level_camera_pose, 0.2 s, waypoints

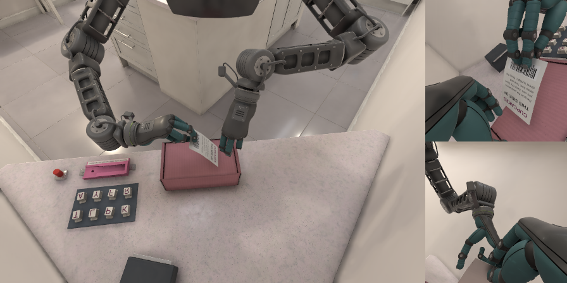R -57 465 324, 81 58 -4, 58 -81 -1, 0, tips 15 39 124, 24 50 125, 7 52 125, -10 43 56. L 50 505 332, 0 100 -1, 35 1 94, 36, tips 14 -21 124, 24 -73 125, 6 -73 125, -10 -41 66. Base. Camera 666, 0 83 55, 100 0 0
R486616331581558496558419499000t500500500i500500500m500500500r500500500 L513626333500600499535501594036t500500500i500500500m500500500r500500500 B500500500

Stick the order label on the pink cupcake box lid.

R486617331581558496558419499000t500506498i499496498m500497498
